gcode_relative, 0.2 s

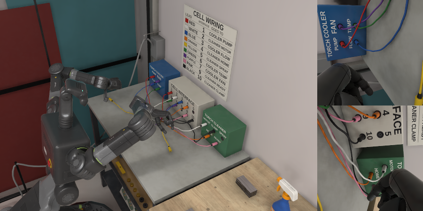R 555 -139 113, 11 -66 -74, 99 9 8, 18, tips 15 24 125, 15 71 125, 6 43 74, -10 40 66, -21 39 59. L 464 402 102, 9 75 -66, -98 18 8, 19, tips 15 -23 124, 15 -71 125, 7 -43 74, -10 -40 66, -22 -39 59. Base. Camera -131 -1243 1215, 40 70 -59, 87 -49 0

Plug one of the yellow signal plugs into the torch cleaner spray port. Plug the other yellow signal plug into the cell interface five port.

T1 G91 G1 X-8.1 Y-14.1 Z-30.0 A-1.1 B1.3 C-8.2 S18.1
T2 G91 G1 X-11.1 Y2.7 Z-24.1 A-1.7 B-1.9 C7.1 S18.8
